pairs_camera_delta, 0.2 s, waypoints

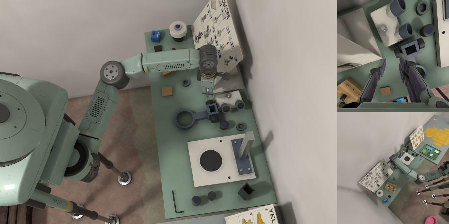R 180 -92 1324, 13 45 88, -19 89 -42, 34. Base. Camera 1295, -10 -42 -90

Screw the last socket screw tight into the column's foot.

position x=-24 y=-44 z=+25 rotation rx=-0.5 ry=-3.9 rz=-7.0 | base forward=+0 left=+0 turn_left=+0.0
